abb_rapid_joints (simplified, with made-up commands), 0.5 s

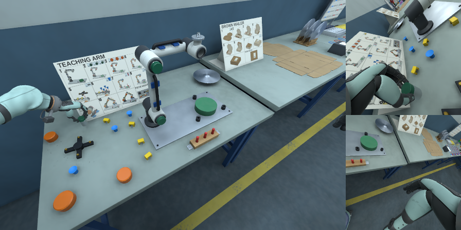R joints 43 134 -15 129 -88 90 -139, 337 -347 327, -28 19 -94, 77 -53 -34, 81, tips 13 -10 103, 18 89 104, 3 90 105. L joints 64 75 -65 70 126 -50 -27, 607 418 79, 3 5 -100, -80 59 1, 21, tips 13 -21 104, 18 -55 105, 3 -54 105. Torso joints 202. Base. Head 0 36. Camera 172 1 553, 69 0 -72, 0 -100 0
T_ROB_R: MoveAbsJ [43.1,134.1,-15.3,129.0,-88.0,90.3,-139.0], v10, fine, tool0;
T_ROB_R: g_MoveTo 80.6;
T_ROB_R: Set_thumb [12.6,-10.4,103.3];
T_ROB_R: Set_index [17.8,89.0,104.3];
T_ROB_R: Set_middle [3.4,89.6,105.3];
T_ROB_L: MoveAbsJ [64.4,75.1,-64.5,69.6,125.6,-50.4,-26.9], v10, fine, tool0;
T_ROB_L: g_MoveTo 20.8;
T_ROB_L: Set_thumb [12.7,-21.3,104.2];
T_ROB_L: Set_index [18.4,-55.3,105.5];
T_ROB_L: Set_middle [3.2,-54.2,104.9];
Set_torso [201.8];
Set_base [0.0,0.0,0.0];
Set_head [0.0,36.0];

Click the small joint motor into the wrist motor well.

T_ROB_R: Set_thumb [12.6,-10.3,103.3];
T_ROB_L: MoveAbsJ [68.9,79.5,-67.7,95.1,110.0,-44.0,-19.8], v300, fine, tool0;
T_ROB_L: g_MoveTo 6.0;
T_ROB_L: Set_thumb [14.7,-41.2,98.1];
T_ROB_L: Set_index [17.4,-41.3,100.5];
T_ROB_L: Set_middle [4.0,-48.2,102.8];
Set_base [0.1,0.0,0.0];
